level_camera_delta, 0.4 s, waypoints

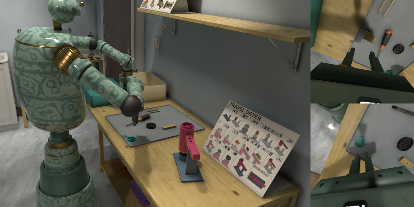R -87 680 1386, 0 100 0, 29 0 96, 15. L -155 630 1712, 2 100 1, 71 -1 -71, 44. Base. Camera 792, 1 38 93, 100 -3 0

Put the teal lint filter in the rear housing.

R481569504500480500500 L458454546499500502500 B500500500
